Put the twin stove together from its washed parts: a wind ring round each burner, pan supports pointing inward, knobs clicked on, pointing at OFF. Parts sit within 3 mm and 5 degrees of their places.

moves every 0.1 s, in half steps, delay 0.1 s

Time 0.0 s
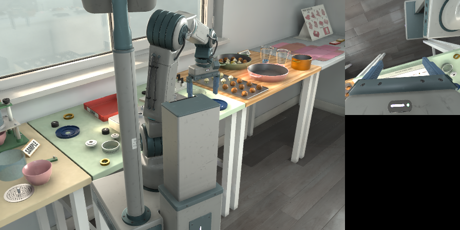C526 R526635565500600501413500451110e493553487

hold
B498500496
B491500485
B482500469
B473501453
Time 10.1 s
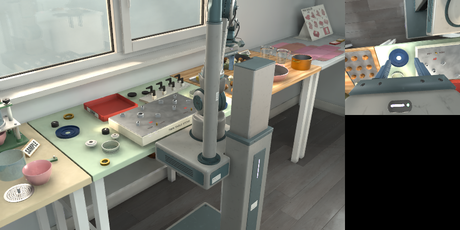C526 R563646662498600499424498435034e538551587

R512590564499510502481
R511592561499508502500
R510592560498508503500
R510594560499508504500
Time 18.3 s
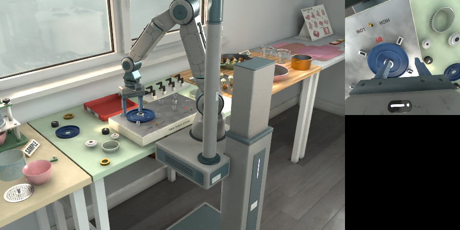C526 R445674608495600497413494450067e506555584

R412516431
R412522433501496498500
R414526435501496498500
R414530435502496497500e426544461
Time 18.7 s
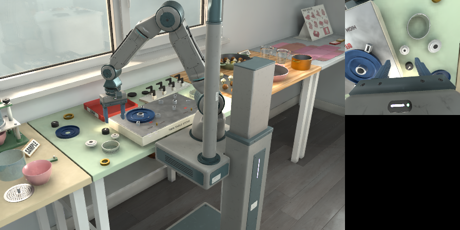C526 R427677594497600498415497448067e492561578

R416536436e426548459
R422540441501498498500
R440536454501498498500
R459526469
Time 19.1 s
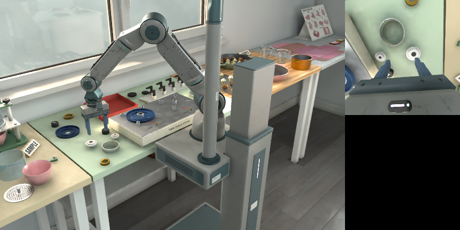C526 R409684580499600500416499446067e477570570

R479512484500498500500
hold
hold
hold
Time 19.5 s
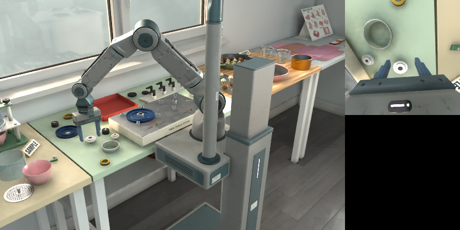C526 R404688576501600500416501445067e472575568

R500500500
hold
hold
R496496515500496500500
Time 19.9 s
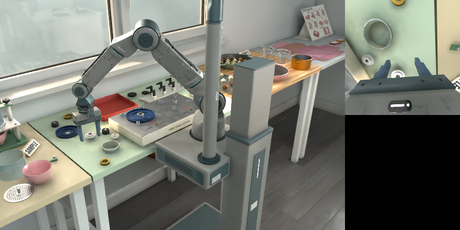C526 R404688576500600500416500445067e472575568

R493490532500492500500
R485492556500484500500
R480496573499478502500
R482504569500480500500
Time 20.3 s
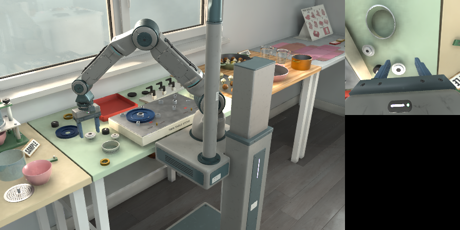C526 R402686584500600500421500439067e471575572

R486508552500486500500
R492510527500492500500
hold
hold
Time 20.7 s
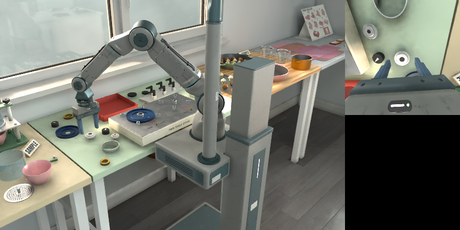C526 R399688594500600500427500432067e468577578

hold
hold
R502514501
R500526503
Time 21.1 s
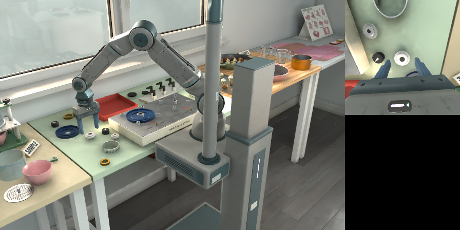C526 R399689593500600500427500432067e468578578

R500534503
R500530500
R501522498
R501514498
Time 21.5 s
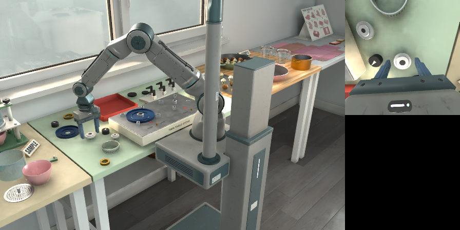C526 R399695594500600500427500432067e465580579

R500506500
hold
R500500500500500500471
hold
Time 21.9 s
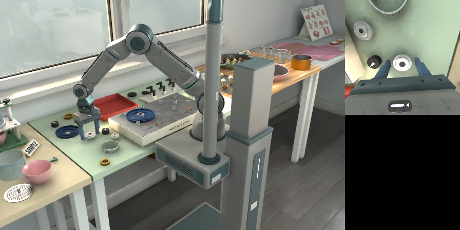C526 R399696594500600500427500432065e464581579

hold
hold
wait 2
R503478502
R512454507
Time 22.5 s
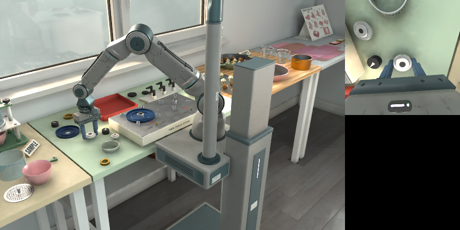C526 R399696594500600500427500432049e464581579

R543438520
R572436534
R587434541
R591436542500500500500
